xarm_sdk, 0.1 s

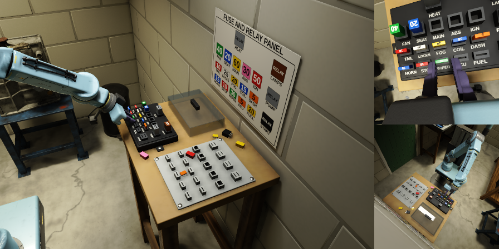R 552 251 899, 64 0 -77, 1 -100 1, 23. Base. Camera 425 -567 1509, 31 71 -63, 92 -40 0
arm.set_servo_cartesian([551.9, 250.8, 899.3, 179.5, -39.9, 1.2])
arm.set_gripper_position(266)
base.move(0.0, 0.0, 0.0)

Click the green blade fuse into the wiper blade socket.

arm.set_servo_cartesian([551.8, 250.6, 899.3, 179.7, -39.7, 1.0])
arm.set_gripper_position(384)
base.move(0.2, 0.0, 0.0)
